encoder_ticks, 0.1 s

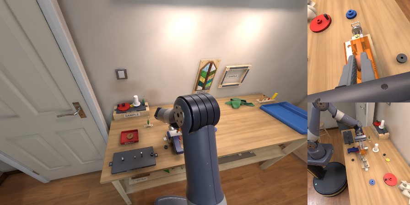R joints -24 40 88 -56 71 -56, 537 22 947, 26 -74 -61, -94 -33 0, 11. Torso joints 460. Base. Camera 28 167 1501, 80 11 -59, 14 -99 0
1773,2500,3049,1407,2856,1406,11,460,0,0,2048

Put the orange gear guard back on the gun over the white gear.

1774,2505,3052,1405,2851,1413,0,460,0,0,2048
